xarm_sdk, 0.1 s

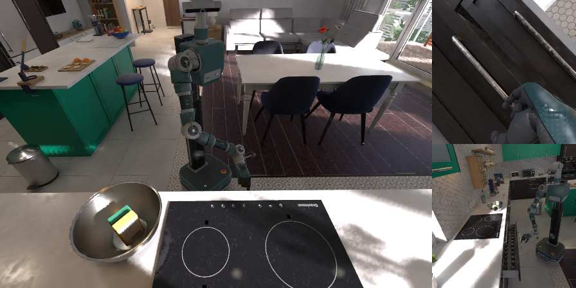R 528 -137 610, 29 -29 -91, 81 -43 40, 29, tips 15 17 124, 15 78 126, 6 43 74, -10 40 66, -22 39 60. Camera 924 -764 1554, -55 54 -64, 71 71 -1
arm.set_servo_cartesian([528.0, -137.3, 609.5, 156.5, 6.4, 59.2])
arm.set_gripper_position(257)
arm.move_thumb(15.1, 16.8, 124.1)
arm.move_index(14.6, 78.1, 125.8)
arm.move_middle(6.1, 43.4, 74.4)
arm.move_ring(-9.9, 40.3, 66.3)
arm.move_little(-21.5, 39.1, 60.1)

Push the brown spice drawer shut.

arm.set_servo_cartesian([565.3, -177.0, 610.8, 155.5, 4.9, 58.6])
arm.set_gripper_position(287)
arm.move_index(13.6, 84.1, 125.8)
arm.move_middle(6.0, 43.4, 74.7)
arm.move_ring(-10.0, 40.7, 65.8)
arm.move_little(-21.3, 39.1, 60.2)
